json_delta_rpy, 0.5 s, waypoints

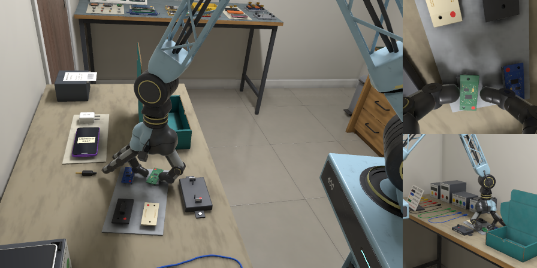R 588 -182 16, 1 0 -100, 97 -23 1, 28, tips 0 -27 158, 30 124 158, 0 25 160, -30 124 158. Base. Camera 504 498 624, -4 -83 -55, -100 -1 9

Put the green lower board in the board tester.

{"arm": {"position": {"x": 0.2, "y": -0.3, "z": -2.1}, "rotation": {"roll": -0.1, "pitch": -0.1, "yaw": 0.0}, "grip": 0.12, "thumb": {"thumb_x": 0.0, "thumb_y": 4.2, "thumb_z": 0.5}, "index": {"index_x": 0.0, "index_y": 0.9, "index_z": -0.6}, "middle": {"middle_x": 0.0, "middle_y": -5.0, "middle_z": 0.0}, "ring": {"ring_x": 0.0, "ring_y": 0.9, "ring_z": -0.6}}, "base": {"forward": -0.2, "left": 0.0, "turn_left": 0.0}}
